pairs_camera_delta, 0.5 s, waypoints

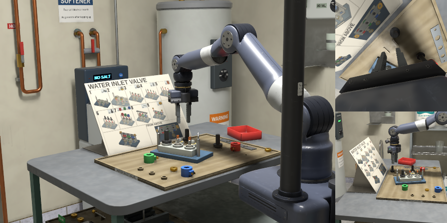R 62 33 1889, 2 98 19, 97 -7 24, 29. Base. Camera 501, -2 -98 -19

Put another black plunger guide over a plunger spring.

position x=+18 y=+19 z=+43 rotation rx=+0.3 ry=+0.0 rz=+0.0 | base forward=+0 left=+0 turn_left=+0.0
